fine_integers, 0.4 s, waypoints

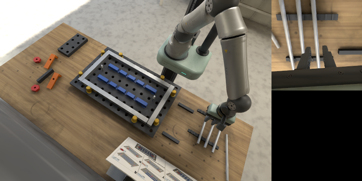R 408 342 83, 0 0 -100, 7 -100 0, 26. Base. Camera 838 110 807, -45 -21 -87, -52 85 7
40812,34231,8347,31392,1029,26,2567,0,0,0

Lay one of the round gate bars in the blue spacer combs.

41152,34304,2094,31447,1030,-89,2567,3,-20,-1
